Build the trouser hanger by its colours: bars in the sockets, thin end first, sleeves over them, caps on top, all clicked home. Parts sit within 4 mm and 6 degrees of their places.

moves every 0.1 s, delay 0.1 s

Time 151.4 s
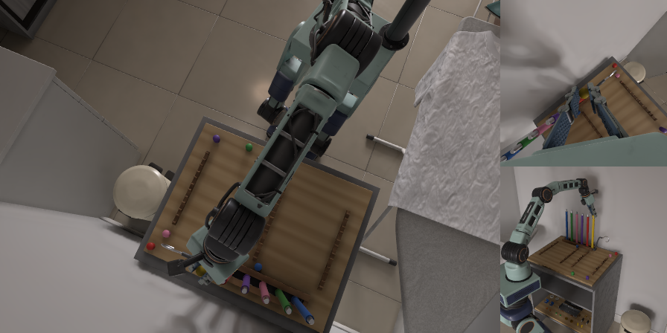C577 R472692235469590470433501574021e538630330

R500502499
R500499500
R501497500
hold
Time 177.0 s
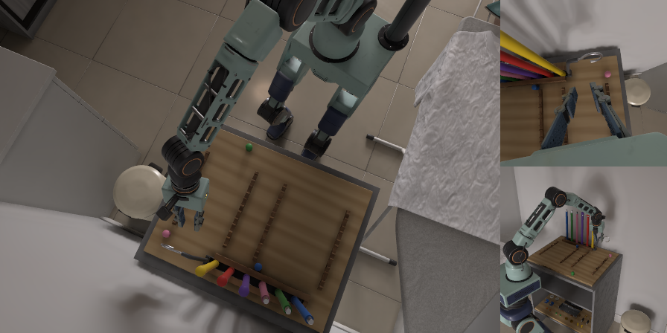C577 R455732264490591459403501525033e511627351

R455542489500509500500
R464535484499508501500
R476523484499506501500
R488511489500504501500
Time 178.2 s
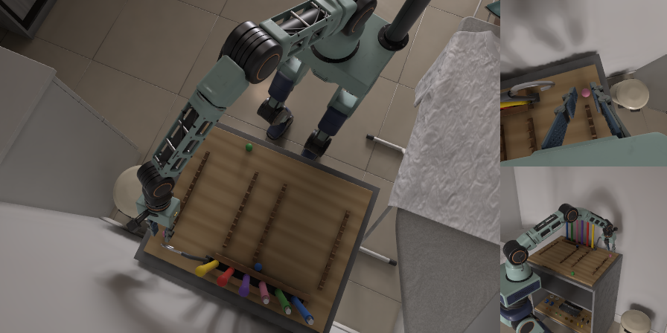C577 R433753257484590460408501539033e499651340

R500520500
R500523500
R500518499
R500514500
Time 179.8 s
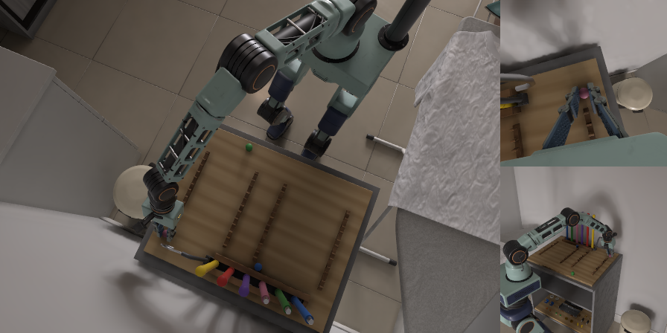C577 R433764257484591461408500539021e497657338

R501493501e503494500
R503483503e505485503
R510469509499498499500e504472512
R517459514498495497500e507461520
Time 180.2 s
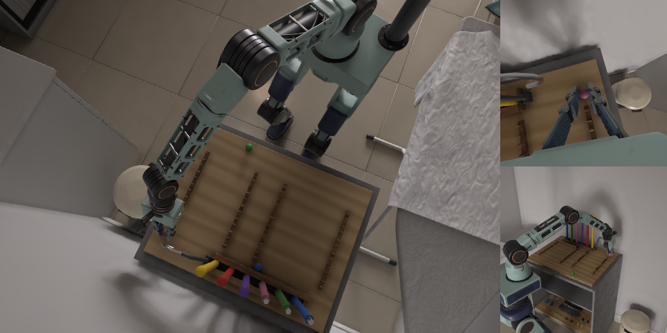C577 R434759258484590461408500539021e498654339

R527452514498494496500e511456524
R536449510498494496500e516456525
R541449504498494496500e521460521
R542450499498494496500
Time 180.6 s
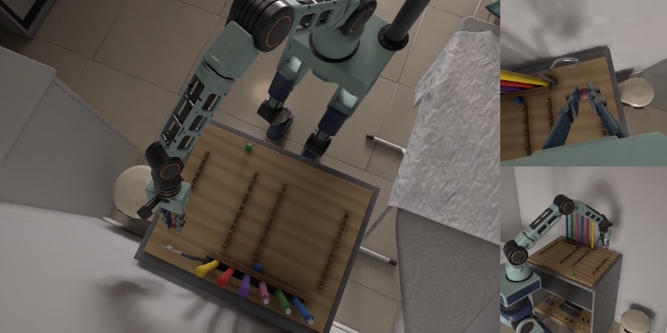C577 R447738263491589456405506531021e503636349

R543452494499494496500
R544453490499494497500
R544453486499494497500
R544453483498494497500
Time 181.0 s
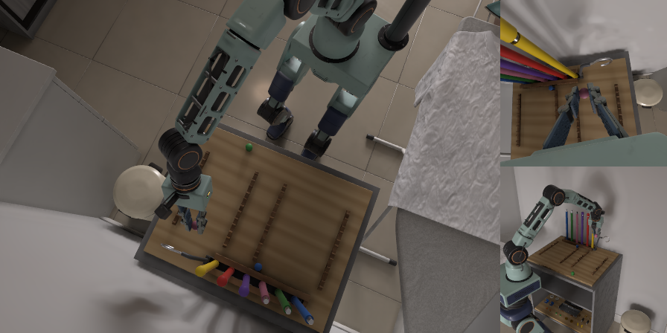C577 R466717260499588453403510523021e514622355

R542456481498495496500
R543457478498495496500
R543458474498495497500
R542460471498494497500
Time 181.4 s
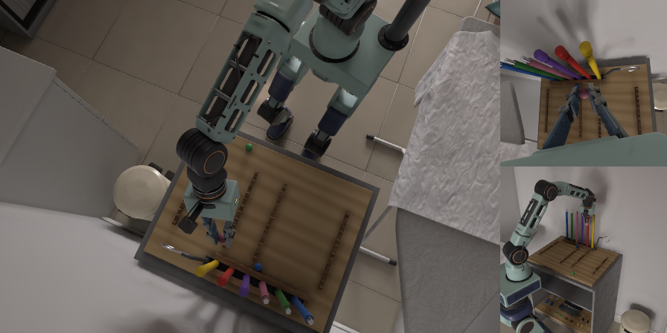C577 R485698252506587451402515515021e524615358

R541465466498493496500
R538471460497493496500
R530483454496493496500
R521494451496492495500
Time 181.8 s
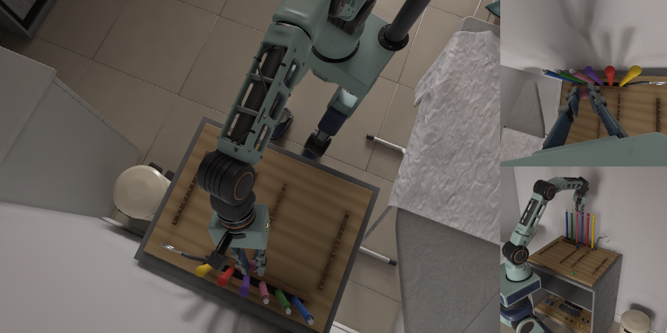C577 R502683236516585450402521504021e527617352

R509504459497493496500
R501509472497496497500
R499506487
hold
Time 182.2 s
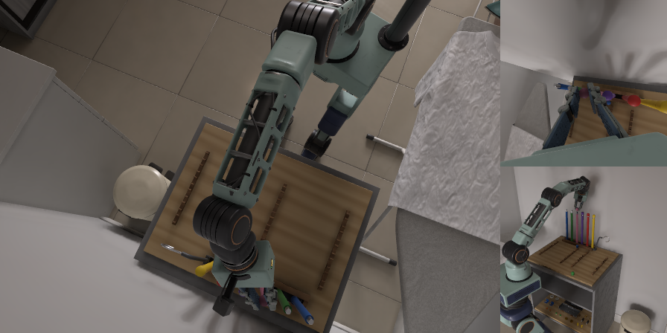C577 R506685221525582449404526495021e523630338

hold
hold
hold
R499503501
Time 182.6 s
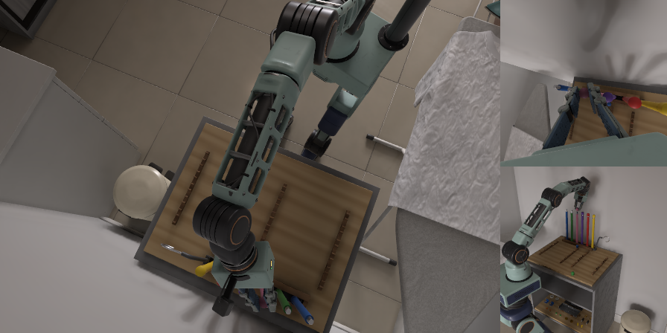C577 R506685220524582448403526495021e523631337

R498505501
R499506500
R500505500
R501504500
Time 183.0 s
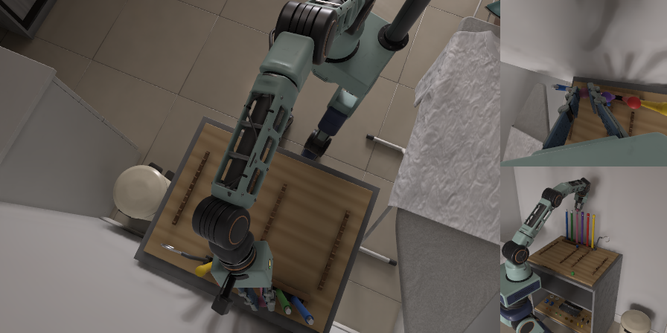C577 R505687221524582448403526495021e522631338

R502503499
R503502499
R503502499501499502500
R503502499503499508500
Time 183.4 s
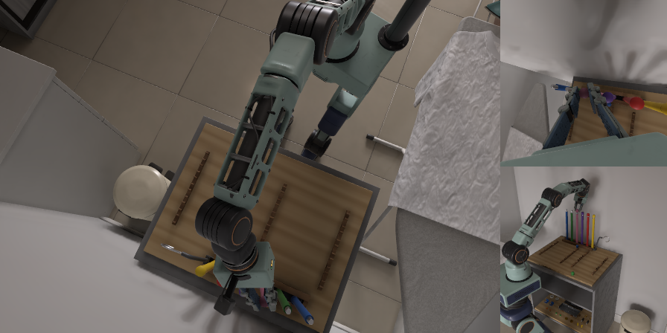C577 R506688220524582448403525495021e522631338

R504502498506500513500
R504501498507501516500
R503502499507500516500
R501502500504500510500
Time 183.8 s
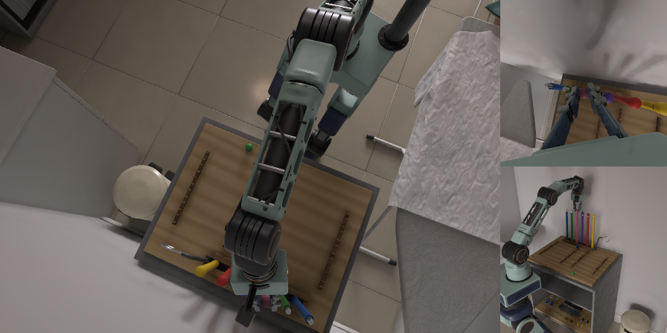C577 R507689220507589455400506496021e529630334

R500501500
hold
hold
R500505500
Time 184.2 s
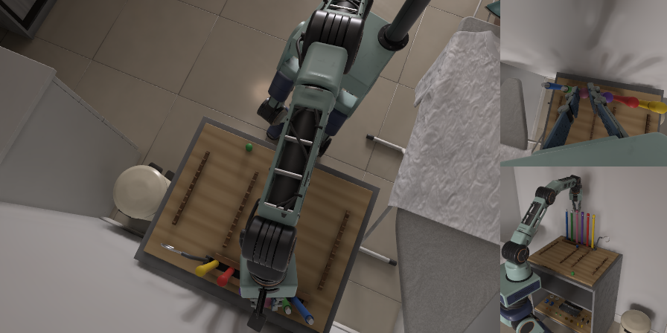C577 R508689220502590457400501497021e533630333

R500509500
R500511500
R500510500
R500512500
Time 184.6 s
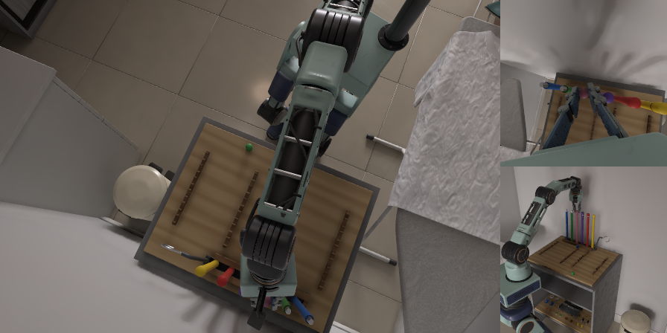C577 R508691220502590457400500497021e533630333

hold
R500507500502500500500
R500503500
R499500499
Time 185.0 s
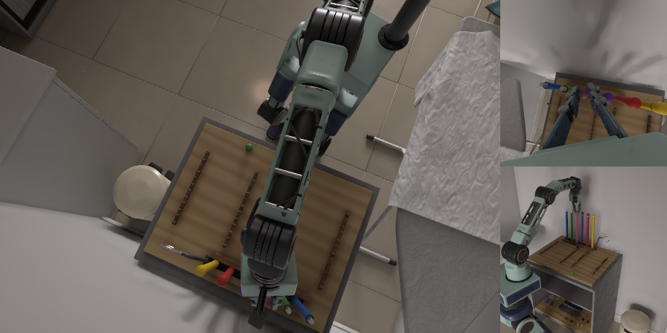C577 R508691220502590457400500496021e533630333

R499498500
hold
hold
R500498500500500500512
hold
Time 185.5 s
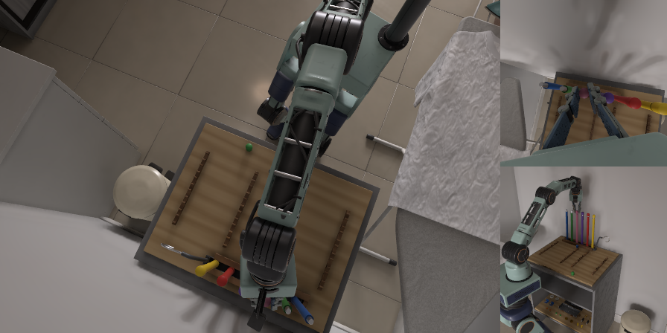C577 R507691220502591458400500496021e533630333

hold
hold
hold
hold
R500499504
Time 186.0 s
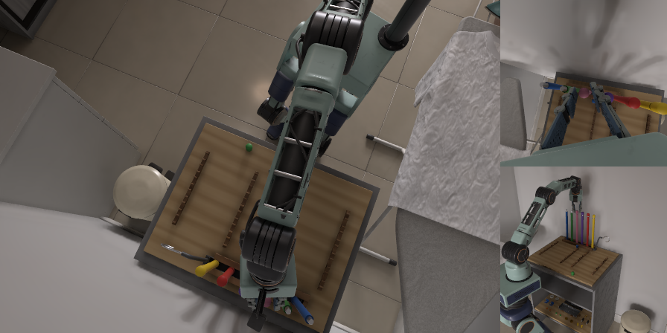C577 R507691220502591458400500496033e533630332

R500498511
R500496520500499500500
R500495530500496500500
R499502539500490500500
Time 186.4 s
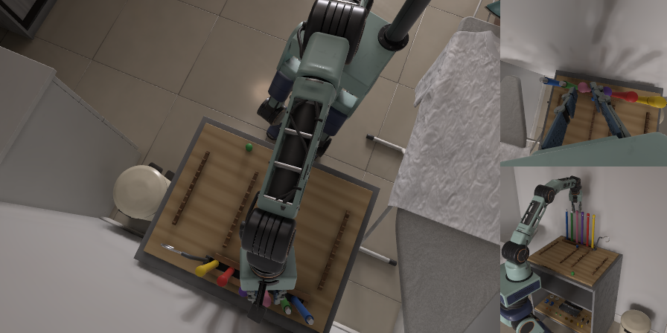C577 R507690224502591458400500496033e533626337

R498513546500483500500
R497523550501480500500
R496530553501481499500
R496533556501483499500
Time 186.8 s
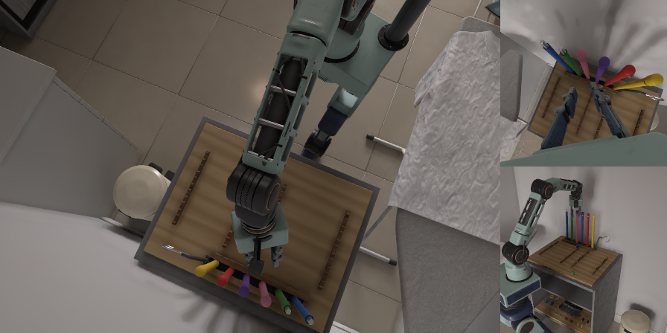C577 R507695244511590459403500474033e530615352

R494534557501485500500
R494534556501486500500
R494534555501486500500
R493534554501486500500
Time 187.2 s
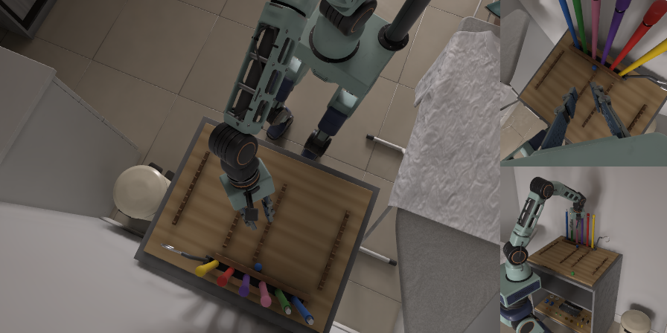C577 R505710268520590462412500453033e526610365

R493535554501487500500
R493536555501487500500
R493536554501486500500
R493536553501486500500e482506510
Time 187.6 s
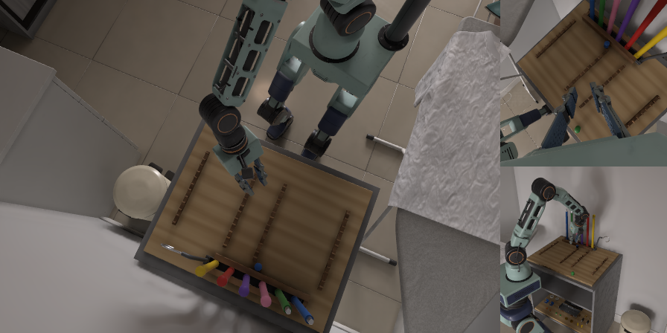C577 R502725292527590467423500436033e521610374

R493538553501485500500e480508509
R493538551501483500500e476513508
R493539548501480500500e472517507
R495535539501481500500e474517504
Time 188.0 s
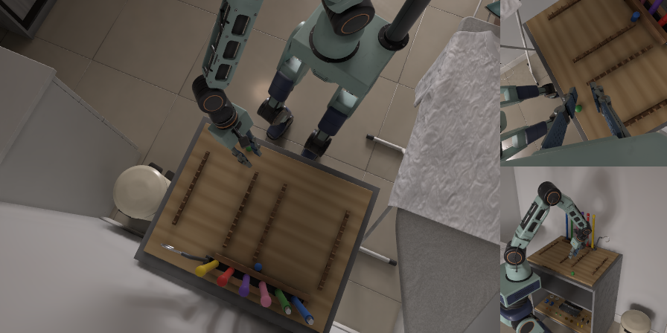C577 R498741315534590474439500420033e512614379

R497525525500484500500e481514500
R499515513500489500500
R499506505501495501500
hold
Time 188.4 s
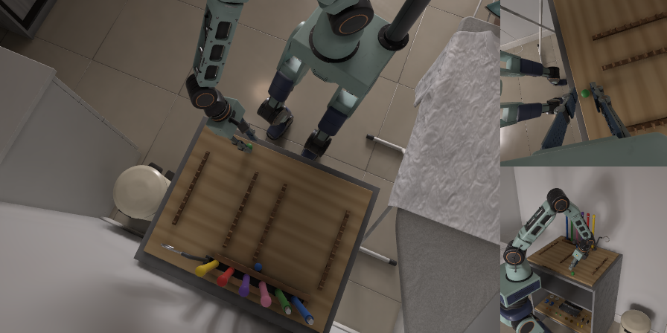C577 R497753327540590482460500408033e502620380

hold
hold
hold
R500510500
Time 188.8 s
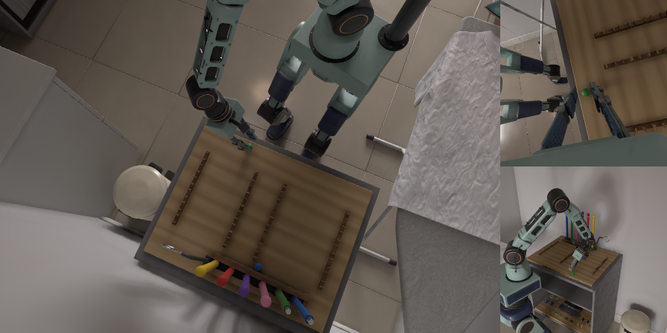C577 R497753327540590484461500408033e503620379

R500519500
R499522499
R499519499
R500514500
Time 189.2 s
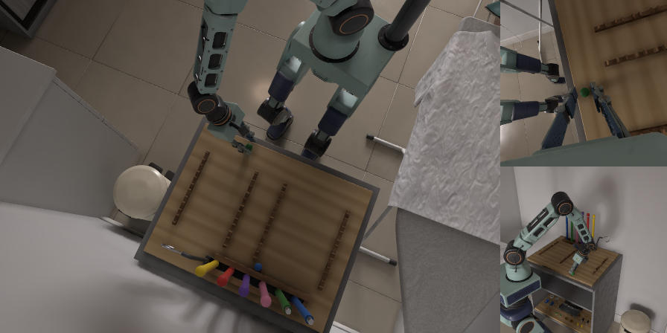C577 R497761327540590484461500408033e499624378

R500509501
R500505500
R500502500
R500501500
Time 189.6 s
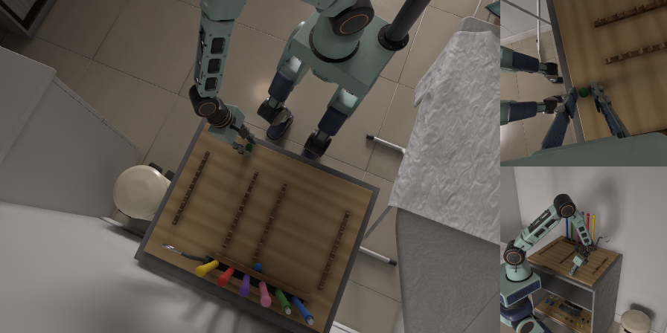C577 R497764327540590484461500408033e496627377

R500500501500500500467
hold
R500500500
hold
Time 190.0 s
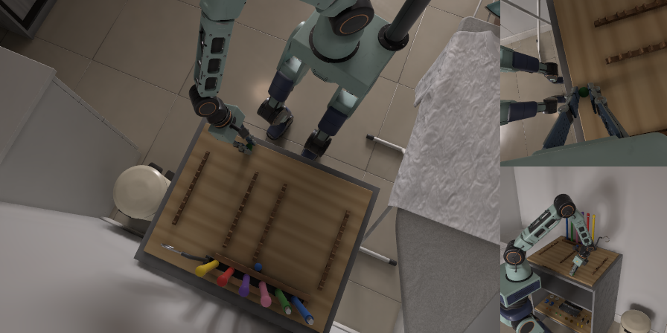C577 R497764327540590484461500408022e496627377

hold
hold
hold
hold
R500493500500501500500
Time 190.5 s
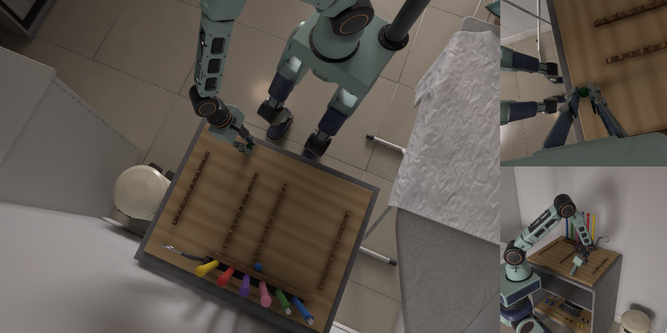C577 R497764327540590484461500408021e496627377

R500483498500502499500
R502468492500507498500
R504456482501513497500
R507452471501515496500
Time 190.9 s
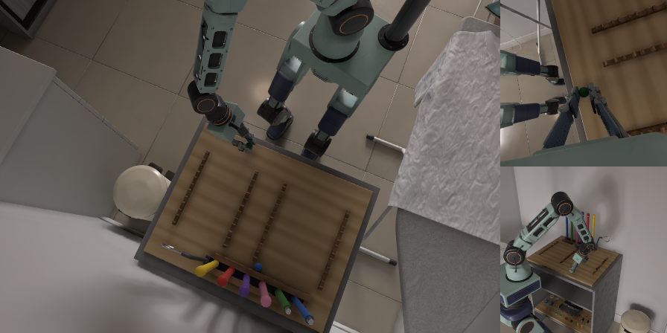C577 R497757326540590482456501410021e500623379

R509454461500516495500
R510456455500515495500
R511459453500513496500
R511461450500512496500
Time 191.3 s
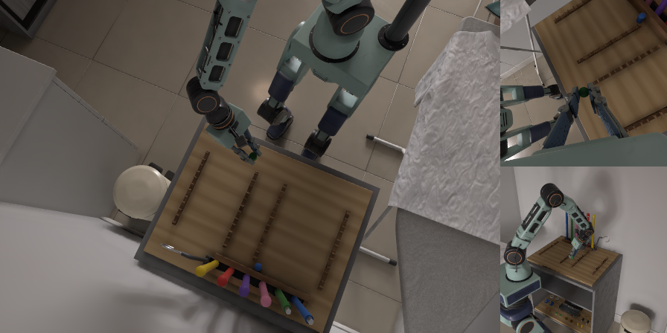C577 R500737310540588474437505423021e512614378

R511462449500512496500
R511464449500512497500
R512464448500511497500
R512466447499511497500
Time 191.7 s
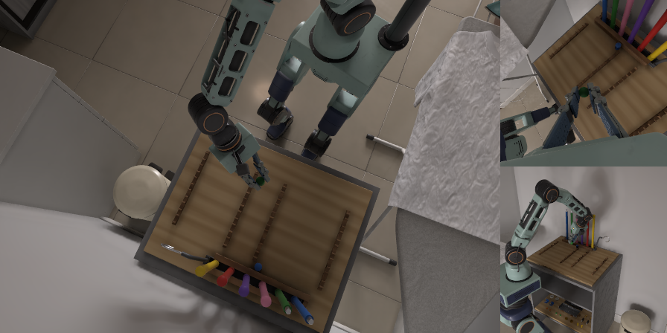C577 R505720288538587468424510435021e518612372

R511468447499511497500
R510468447500511497500
R510468447500511497500
R510469445499512497500
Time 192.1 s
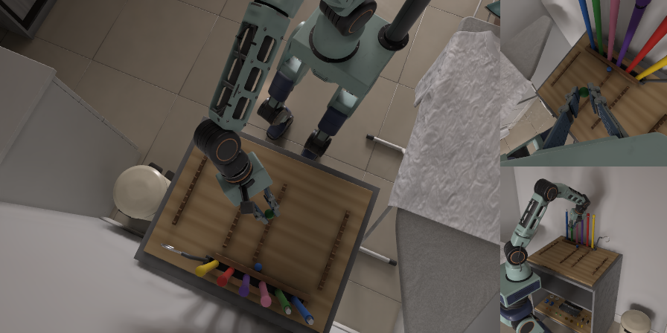C577 R510705265536585463415513448021e521613364

R510471445499513497500
R510473444500514497500
R509475443500515497500
R507479442500517496500
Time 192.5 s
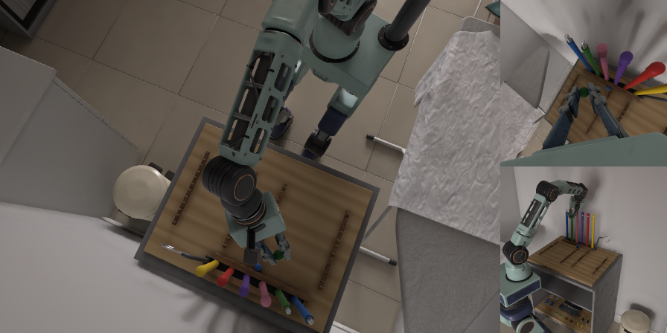C577 R515692241533584457408518465021e524619351

R504484445499519495500
R502492458499517496500
R500498474499513497500
R498500489
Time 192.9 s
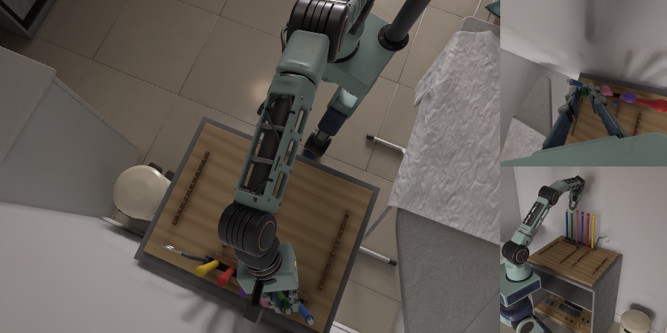C577 R517685219526583451404524489021e527629336

hold
hold
R500500500
hold
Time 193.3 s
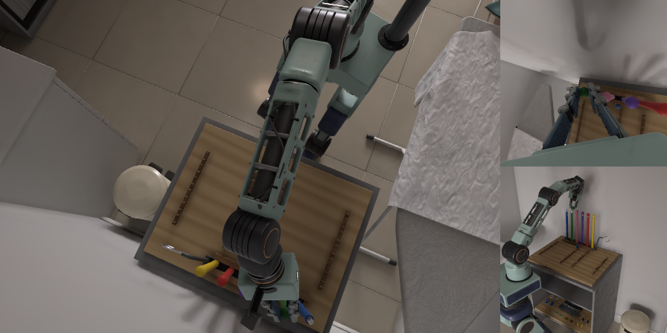C577 R517685216524582448403525495021e528630335

hold
hold
R501503500
R501507500
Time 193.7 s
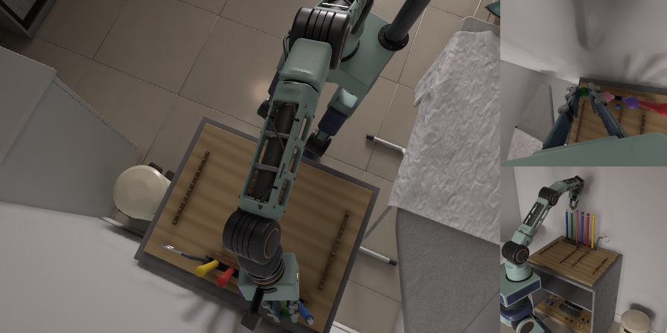C577 R517685216524582448403525495021e528630335

R501507500
R501505500
R501504499
R502503499
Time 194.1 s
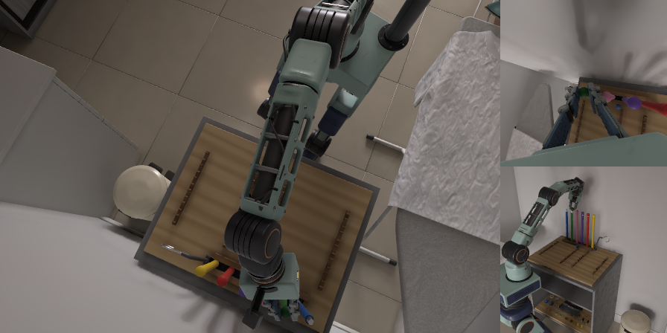C577 R517688216524582448403525495021e528630335

R503503499
R503502499501500501500
R504502498503500507500
R505502498506500513500
